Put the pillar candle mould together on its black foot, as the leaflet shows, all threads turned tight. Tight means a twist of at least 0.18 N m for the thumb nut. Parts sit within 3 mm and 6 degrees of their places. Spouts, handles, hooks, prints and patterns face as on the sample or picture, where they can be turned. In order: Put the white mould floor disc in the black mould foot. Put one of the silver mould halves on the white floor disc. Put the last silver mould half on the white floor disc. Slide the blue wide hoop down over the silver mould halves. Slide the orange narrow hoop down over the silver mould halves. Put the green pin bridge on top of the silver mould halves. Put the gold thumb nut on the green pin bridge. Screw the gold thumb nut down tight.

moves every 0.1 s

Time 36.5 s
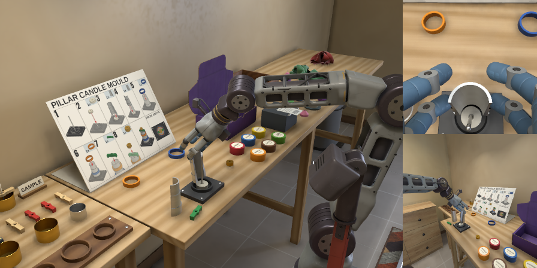C526 R493637515447579530551501586033t518475647i518525646m482527647r482473647e619585480

hold
Rm500487496r500513496
R500500500
Rr500514496
Rm500486496
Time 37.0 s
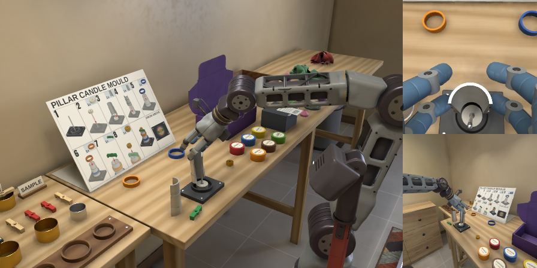C526 R493637515447580530551501586033t518475647i518525646m482527647r482473647e619585480

Rr500514496
Rr500515496
Rm500485495
R501501499500501500500
R502504498m500484495r500516495
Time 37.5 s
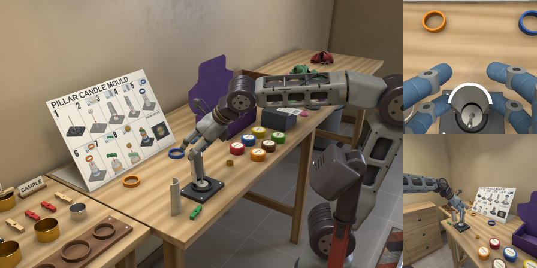C526 R493637515447580530551501586033t518475647i518525646m482527647r482473647e619585480

R502505498500501500500
R501504499r500517495
R500503500m500483495
R500504500r500517495
R501505499
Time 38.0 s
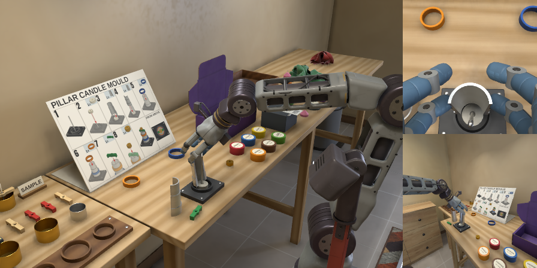C526 R494639514448580531552501585033t518475647i518525646m482527647r482473647e619585481

R503505498r500518495
R504505498m500482495
R505504497r500519494
R506503496m500481495
R506503496
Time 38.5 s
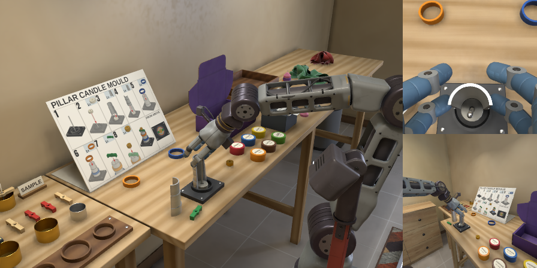C526 R496642513448579531552502585033t518475647i518525646m482527647r482473647e622586481

R504502497
R502501498r500520494
Rm500480494
hold
Rm500479494
Rt500496500i500504500m500483495r500517494
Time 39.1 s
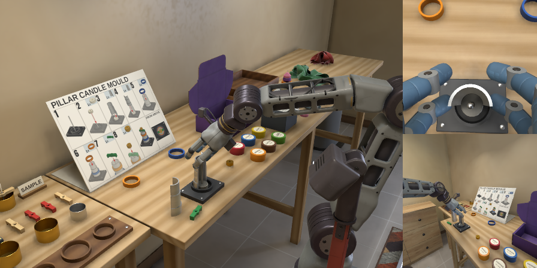C526 R497643512448580531552501585034t518475647i518525646m482527647r482473647e623586481

Rt500492500i500508500m500487496r500512495
Rt500490500i500510500m500492496r500508496
Ri500508500m500494497r500506497
Rt500496500m500496498r500504498
Rm500497498r500503498
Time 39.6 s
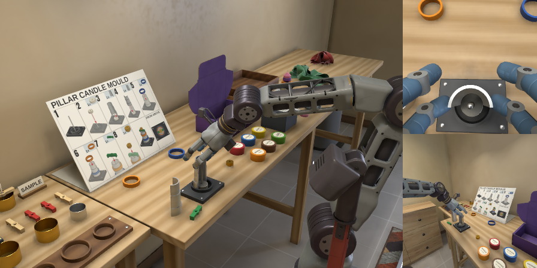C526 R497643512448580531552501585055t518465647i518535646m482528645r482472645e623586481

Rm500498499r500501499
Rm500500499r500500499
Rm500501500r500499500
Rm500502500r500498501
Rm500503501r500496501
Rm500505501r500495501
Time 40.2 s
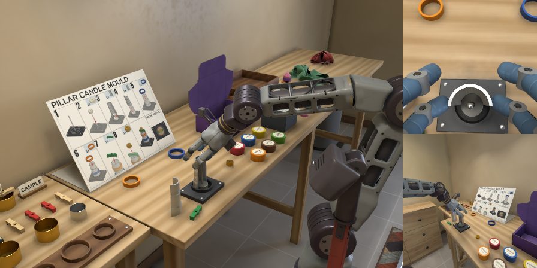C526 R497643512448580531552501585055t518464647i518536646m482530645r482470645e623586481

Rm500506501r500495501
Rr500496501
Rm500503501
R500496500t500498500i500502500m500503500r500497500
R500490500500498500500m500502500r500498500
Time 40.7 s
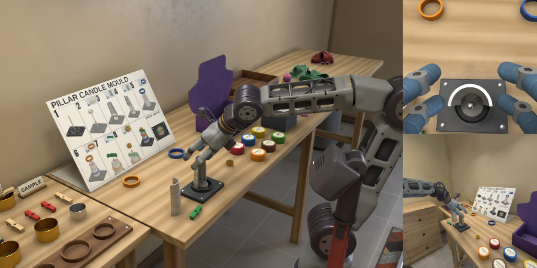C526 R497642512448580531552501585056t518464647i518536646m482536646r482464646e623586481

R497480497500494500500
R493469492501490500500
R487467483501486500500
R480476473500483500500
R474489465500481500500
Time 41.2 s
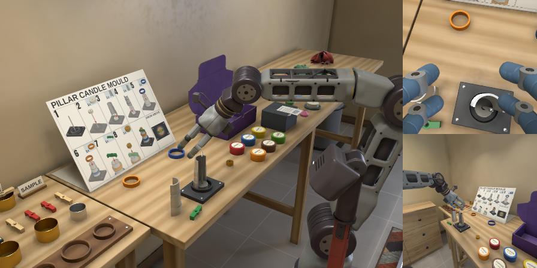C526 R492629504443579520534501594059t518462647i518537646m482537646r482463646e621586481

R471500462500481500500
R471507462500482500500
R473513464500485500500
R480515473500490500500
R489516486
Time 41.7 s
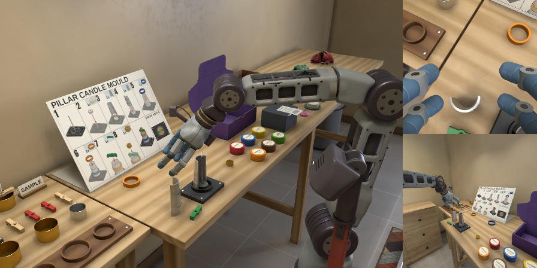C526 R478633485440580504506500600059t518462647i518537646m482537646r482463646e610583485

R496512495
hold
hold
hold
R501506500
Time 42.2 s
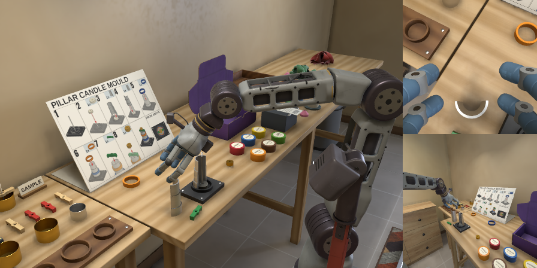C526 R477636484440580503506500600059t518462647i518537646m482537646r482463646e609583485

R501513500
R501519500
R500521500500501500500
R500518499
R501512499
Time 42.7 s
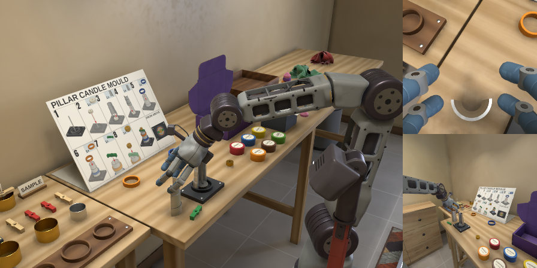C526 R478644484440580504506500600059t518462647i518537646m482537646r482463646e609583485

R501505500
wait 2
Rt500502500i500498500m500499500r500502500
Rt500505500i500495500m500495500r500505500
Rt500509500i500492500m500492500r500508500
Rt500510500i500490500m500489500r500510500
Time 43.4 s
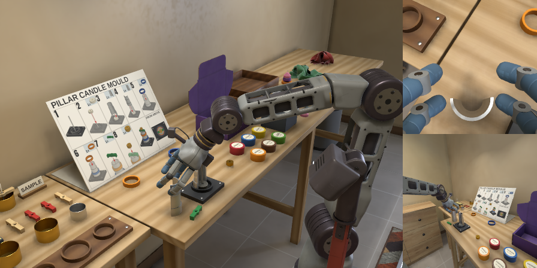C526 R478646484440580504506500600050t518467647i518533646m482534646r482467646e609583485

Rt500504499i500494499m500494499r500506499
Rt500516495i500477493m500477493r500523493
Rt500528489i500461483m500461483r500539483
Rt500533484i500456475m500452473r500548473
Rt500489505i500515506m500498501r500501501
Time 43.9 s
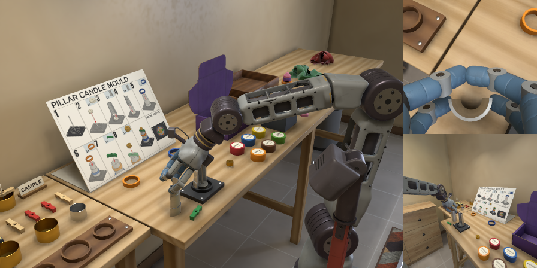C526 R478646484440580504506500600000t518492640i518503637m482526645r482475645e609583485

Rt500483507i500523510
Ri500523509m500498501r500501501
Rr500503500
Ri500503501m500495500
R500500500i500501500r500504500
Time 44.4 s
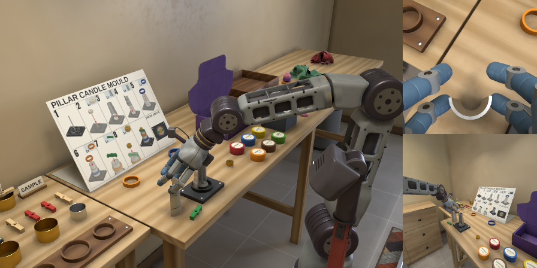C526 R478646484440580504506500600034t518475647i518525647m482528647r482473647e609583485

R500496500500501500500m500494500r500505500
R502490501500503501500m500494499
R509481505500507501500m500494499r500506499
R517477509500511500500m500493498r500507498
R526481513499514500500
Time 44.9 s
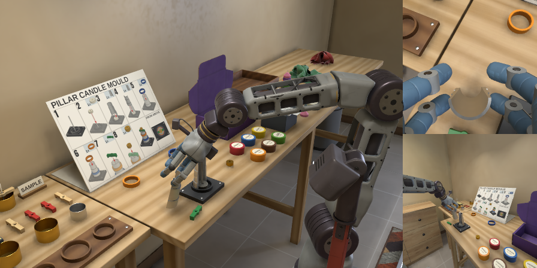C526 R482639486440579510516500599034t518475647i518525647m482527648r482473648e613584486

R531489516499516500500r500508498
R533492518500517500500m500493498r500508498
R534493518500517499500m500492498
R535493519500517499500m500492497r500509497
R534494521500516500500m500491497
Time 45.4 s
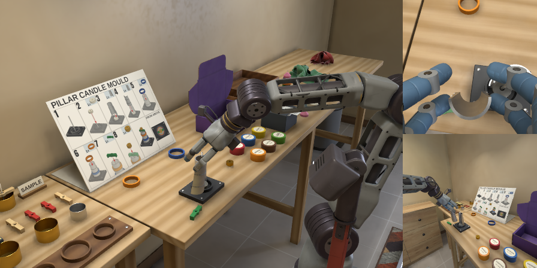C526 R497635495445580525542501591034t518475647i518525647m482527647r482473648e627588487

R523500525500512500500r500509497
R510507527500507499500r500510497
R499509521500503499500m500490497
R494507512
R495504505r500511497
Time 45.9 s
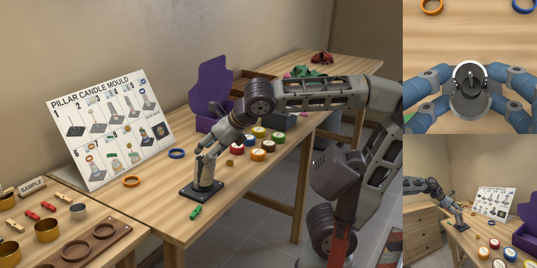C526 R504637508449580532555501583034t518475647i518525647m482527647r482473647e630588483

R498501501m500489497
hold
Rm500488497r500512497
hold
hold
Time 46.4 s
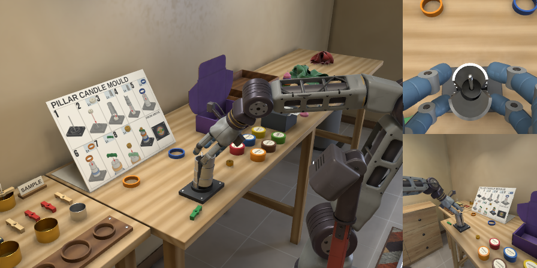C526 R503637508449580533555501583034t518475647i518525647m482527647r482473647e629588483

Rm500487497r500513497
hold
hold
Rm500486497
Rr500514496
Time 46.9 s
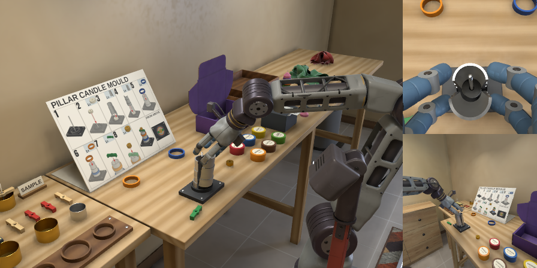C526 R503637508449580533555501583034t518475647i518525647m482527647r482473647e629588483

Rm500486496
hold
R500500500m500485496r500515496
R499501501
R499503502
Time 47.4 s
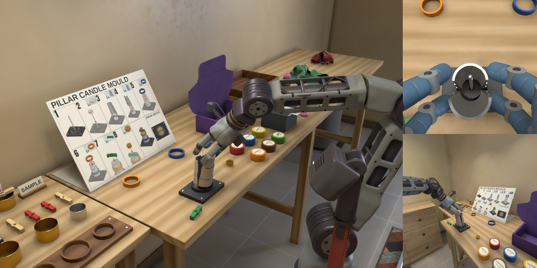C526 R503637508449580533555501583034t518475647i518525647m482526647r482473647e629588483

R498503502r500516496
R499503501m500484495
R499503500r500516495
R500503500r500517495
R500503500
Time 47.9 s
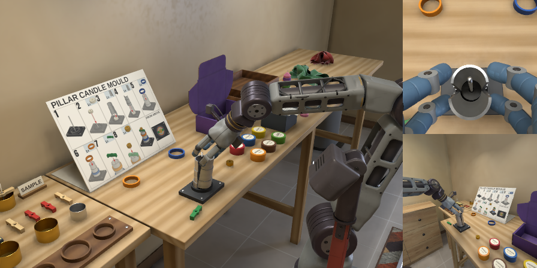C526 R503639509449580533555501583034t518475647i518525647m482526647r482474647e628588482

R500504501m500483495
R498505502
R496505502r500518495
R495506503
R494506504
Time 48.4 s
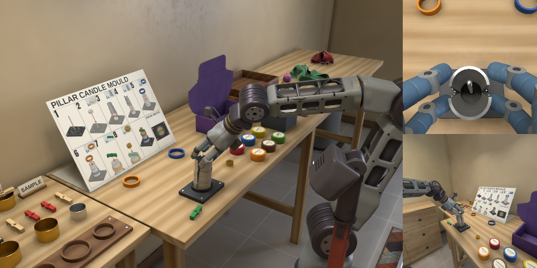C526 R501641510449580533555501583034t518475647i518525647m482526647r482474647e627587482

R495503504m500482494r500519494
R496503503
R497502502
hold
R500501500r500520494
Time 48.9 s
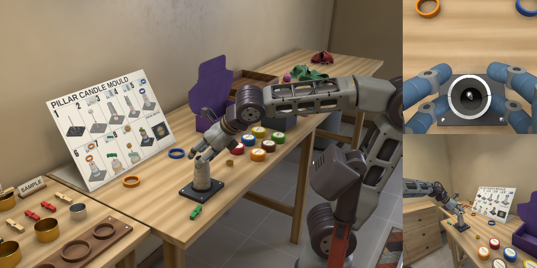C526 R499642511449580533555501583034t518475647i518525647m482526646r482474647e625587482

hold
Rt500497500i500503500m500484495r500518494
Rt500494500i500506500m500489496r500514495
Rt500491500i500509500m500493497r500509496
Rt500492500i500509500m500496497r500506496
Ri500506500m500497498r500504497
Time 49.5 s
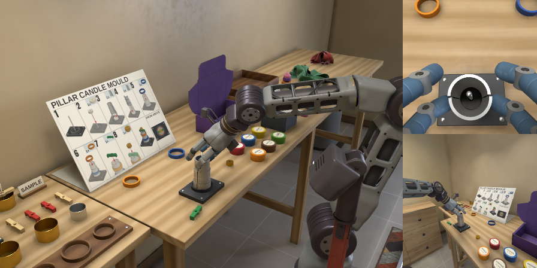C526 R499642511449580533555501583053t518466647i518534647m482527645r482474645e625587482

Rm500499499r500502498
Rm500500499r500500499
Rm500501500r500499500
Rm500502501r500497501
Rm500504501r500496502
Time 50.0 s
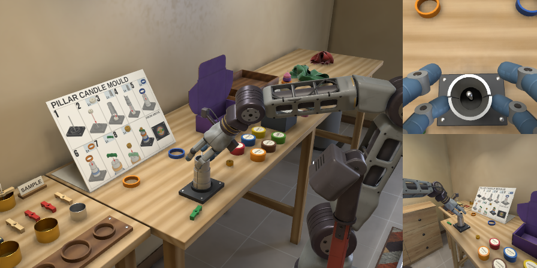C526 R499642511449580533555501583055t518464647i518536647m482530645r482471645e625587482

Rm500505501r500494502
Rm500505501r500494501
Rm500504501
hold
hold
R500493500t500498500i500502500m500503500r500497500
